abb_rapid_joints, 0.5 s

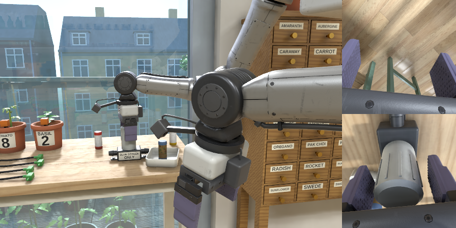R joints 6 22 25 82 17 -97 162, 389 -542 85, -1 0 -100, -15 -99 0, 70. L joints 44 19 -78 90 -129 74 -3, 446 5 112, 2 -20 -98, -94 -33 5, 94. Torso joints 590. Base. Camera 680 338 331, -45 -87 -19, -89 46 -1
T_ROB_R: MoveAbsJ [5.6,22.2,25.3,81.8,17.4,-96.8,162.3], vmax, fine, tool0;
T_ROB_R: g_MoveTo 70.3;
T_ROB_L: MoveAbsJ [44.4,19.3,-78.2,89.7,-129.2,73.5,-3.5], vmax, fine, tool0;
T_ROB_L: g_MoveTo 94.0;
Set_torso [589.7];
Set_base [0.0,0.0,0.0];

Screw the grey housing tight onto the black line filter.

T_ROB_R: MoveAbsJ [4.8,22.7,26.7,90.2,17.7,-102.4,162.5], vmax, fine, tool0;
Set_base [-0.1,0.0,0.0];
